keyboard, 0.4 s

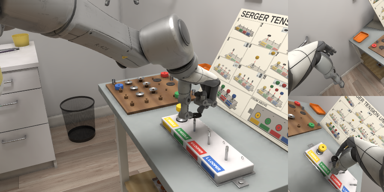R 109 330 614, -1 100 1, 78 0 63, 11, tips 17 32 122, 18 71 124, 7 48 71, -11 45 63. L -96 134 1250, 0 100 0, -97 0 -24, 104, tips 9 10 133, 25 -112 135, 6 -113 135, -11 -113 131. Base. Camera 1222, -2 41 91, 100 4 0

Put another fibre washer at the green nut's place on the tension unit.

R> f1 s1 x11 middle 0 0 1 ring 0 -1 0
